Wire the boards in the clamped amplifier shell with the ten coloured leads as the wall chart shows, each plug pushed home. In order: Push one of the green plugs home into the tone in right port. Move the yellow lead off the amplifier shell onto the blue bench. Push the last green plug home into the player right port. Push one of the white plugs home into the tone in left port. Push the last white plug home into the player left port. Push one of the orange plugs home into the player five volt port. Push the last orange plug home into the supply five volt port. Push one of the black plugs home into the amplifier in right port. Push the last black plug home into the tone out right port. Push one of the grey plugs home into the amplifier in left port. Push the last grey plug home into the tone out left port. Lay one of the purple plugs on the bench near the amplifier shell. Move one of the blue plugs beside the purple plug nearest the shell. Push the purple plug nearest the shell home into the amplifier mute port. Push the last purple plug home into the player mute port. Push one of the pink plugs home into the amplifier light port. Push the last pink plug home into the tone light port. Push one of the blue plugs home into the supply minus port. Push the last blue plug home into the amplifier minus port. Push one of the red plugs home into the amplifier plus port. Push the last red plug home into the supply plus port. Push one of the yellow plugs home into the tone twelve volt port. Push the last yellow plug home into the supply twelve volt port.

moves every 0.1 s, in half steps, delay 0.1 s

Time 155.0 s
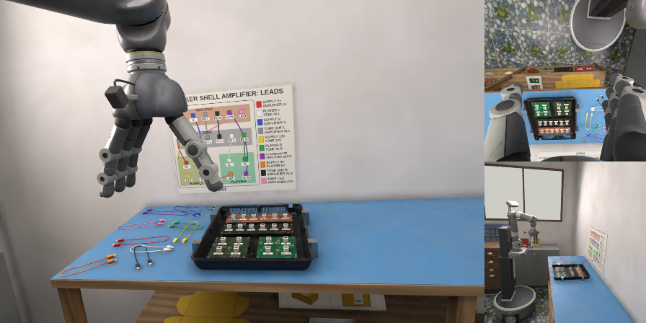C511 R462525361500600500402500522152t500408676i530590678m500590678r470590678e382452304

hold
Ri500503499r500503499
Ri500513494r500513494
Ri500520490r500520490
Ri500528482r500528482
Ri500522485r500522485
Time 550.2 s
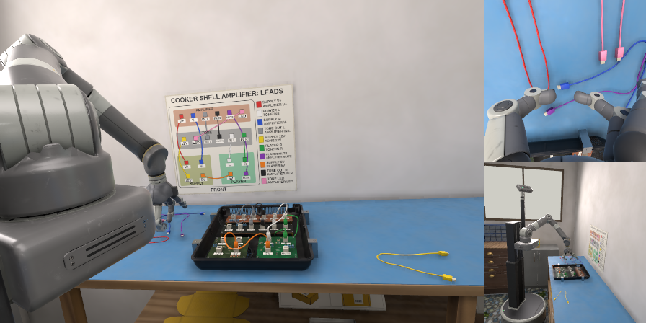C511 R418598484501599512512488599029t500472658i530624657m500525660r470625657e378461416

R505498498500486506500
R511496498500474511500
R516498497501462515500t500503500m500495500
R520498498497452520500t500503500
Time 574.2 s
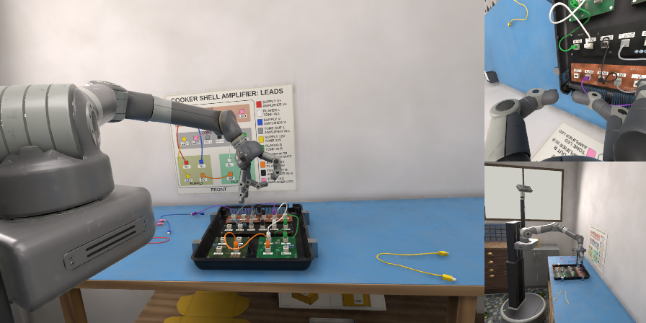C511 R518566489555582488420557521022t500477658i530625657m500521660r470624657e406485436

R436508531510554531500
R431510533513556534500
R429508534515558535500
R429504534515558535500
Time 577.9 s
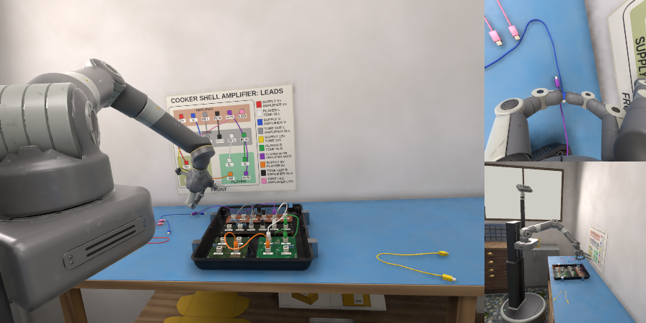C511 R440592523476588542538469587003t500484656i530622659m500510656r470621660e404474433

R500502500501500498500
Ri500502498
Ri500502498
hold
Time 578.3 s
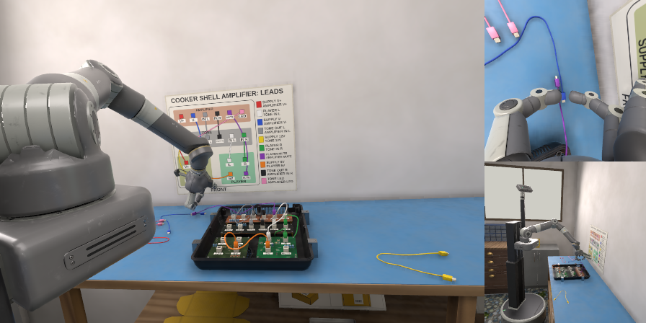C511 R440593523479588542535467588011t500482658i530623659m500516660r470624657e403474433

R500502500499502502500
R498504499497506503500
R496508499494512504500i500503497
R492514499494520506500
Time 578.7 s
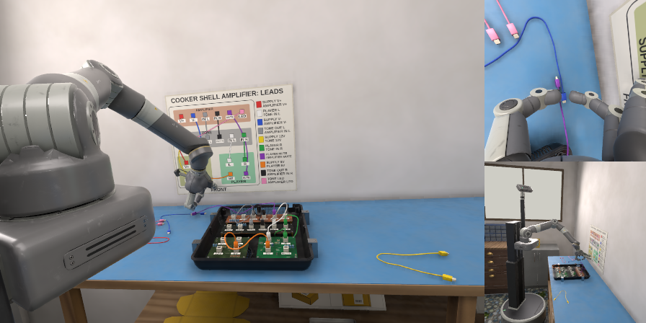C511 R439593523478588542537468587012t500481658i530623659m500516660r470624657e403475433

R489520500493526508500
R489522502493524508500
R490522503494518506500
R492522504497510503500
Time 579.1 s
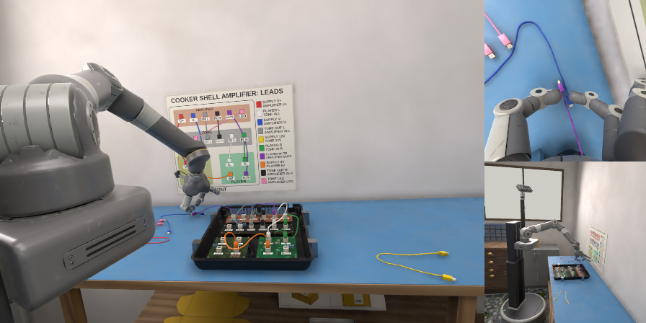C511 R437598523480589540554476581012t500481658i530622659m500516660r470624657e402476433

R493522502499502502500
R496518501
R499512502
R499508502
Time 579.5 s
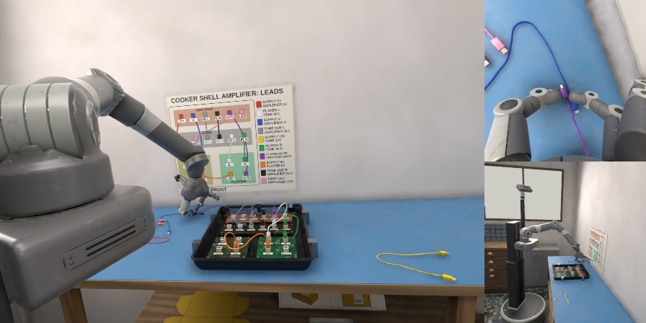C511 R436602524480590539557478579012t500481658i530622659m500516660r470624657e403480434

hold
R500502500
hold
hold
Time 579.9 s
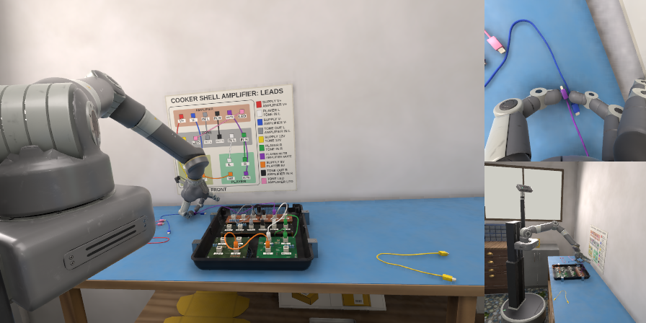C511 R436604524480590539557478579012t500481658i530622659m500516660r470624657e403481434

hold
Rt500505500i500502498m500495500
hold
Rt500505500
Rt500504500m500495500
Rt500504500m500495500
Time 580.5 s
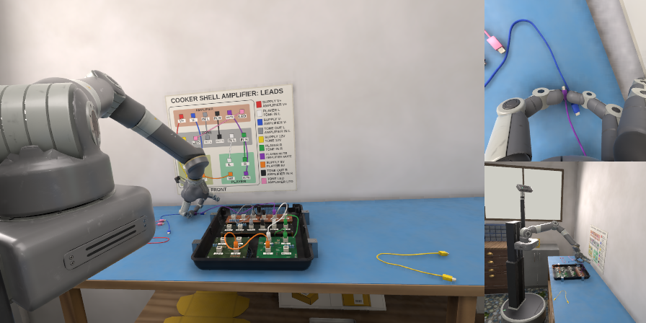C511 R436604524480590539557478579004t500485658i530621660m500512660r470624657e403481434

Rt500499500m500499500
Rt500501498i500502498m500496497r500498502
Rt500503496i500498502m500493494r500493506
Rt500505496i500494505m500491494
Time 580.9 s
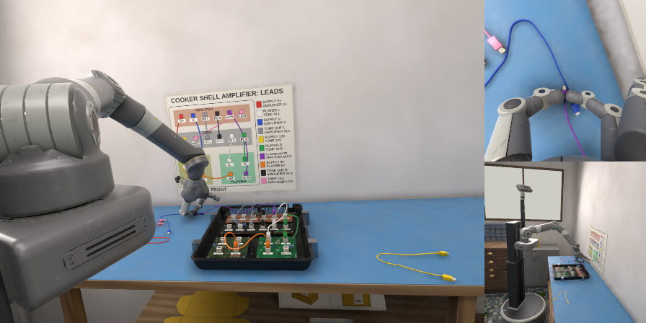C511 R436604524480590539557478579002t500486658i530621660m500511661r470624657e403481434

Ri500492506m500492495r500492506
Rt500507497i500491506m500491496r500492506
Ri500493505r500492506
R500498500i500492505r500492505
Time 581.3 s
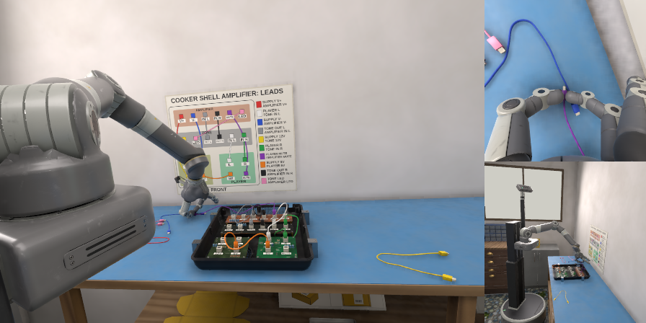C511 R436604524480590539557478579002t500485658i530613667m500511659r470615664e403481434

R500494500t500506496i500492505m500491495r500492505
R500484500r500492505
R500472500i500495503r500492505e489488494
R500468500i500496502r500492505e492482493
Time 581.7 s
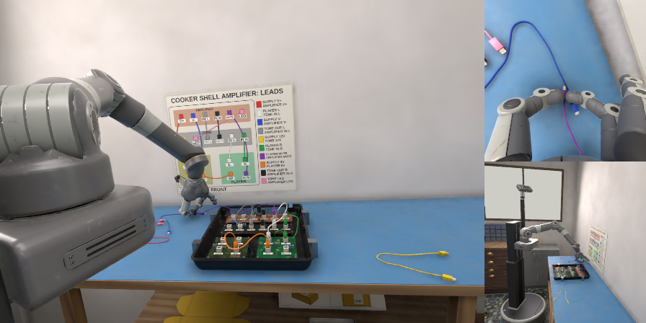C511 R436602524480590539557478579002t500486658i530604672m500511660r470606671e403479434

R498472499e496482494
R500482500
Ri500497501r500499500
hold
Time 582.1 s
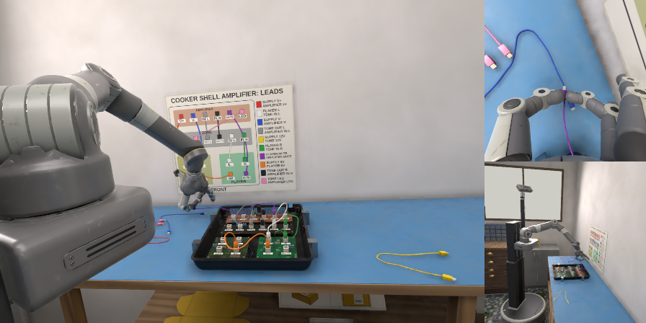C511 R435596524480590540557478579002t500486658i530600674m500511660r470598675e401476433

hold
R500506500i500497501r500498501
R500512500
R500520500
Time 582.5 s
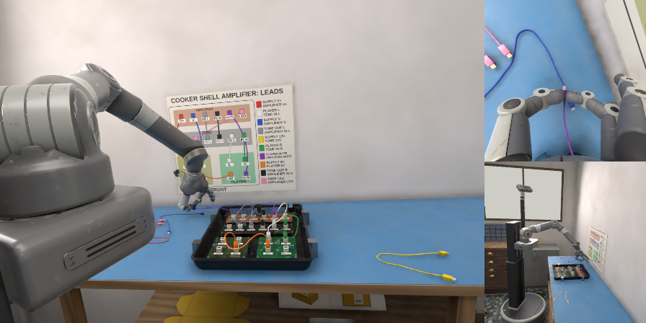C511 R435597524480590539557478579002t500486658i530596676m500511660r470597675e401477433

R500524500
R501524498
R500520500
R500514500
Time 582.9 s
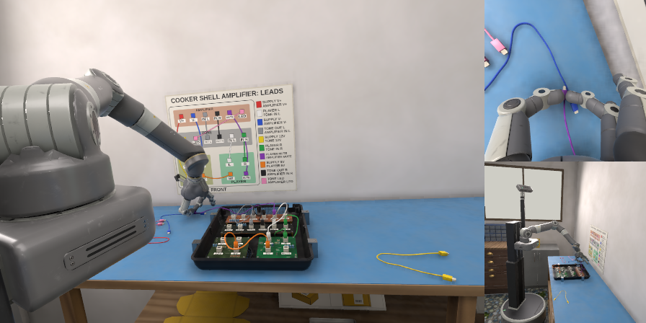C511 R436602524480590539557478579002t500486658i530595676m500511660r470596676e402480434

hold
R501502498
Rt500505497m500493496r500499500
Rt500502499m500498499r500499500
Rt500499500m500501500r500501500
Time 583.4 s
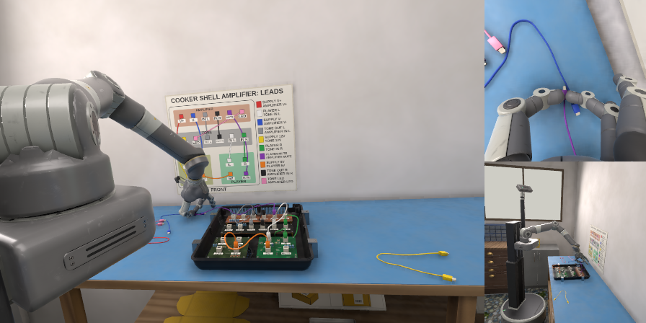C511 R435604524480590539557478579002t500486658i530595676m500511660r470596676e403481434

Rt500497500m500502500r500501500
Rt500496500m500504500
Rt500495500i500502499m500505500r500501499
Ri500514493r500514492
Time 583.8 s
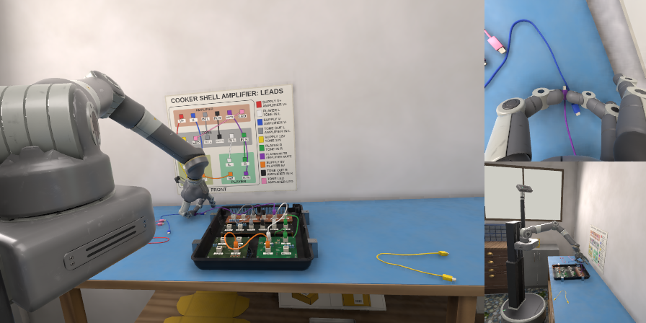C511 R435604524480590539557478579005t500484658i530595676m500513660r470596676e403481434

Rt500498500i500520489r500520487
Ri500520488r500520487
Ri500515489r500515489
Ri500511491r500510493
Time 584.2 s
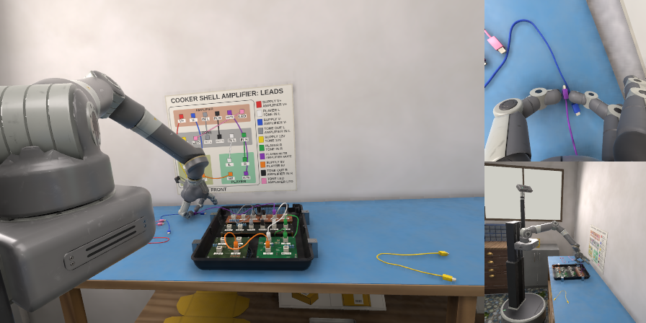C511 R435604524480590539557478579012t500481658i530610668m500516660r470610668e403481434

R503500499r500507495
R504498499r500504497
R503498499i500502498
hold
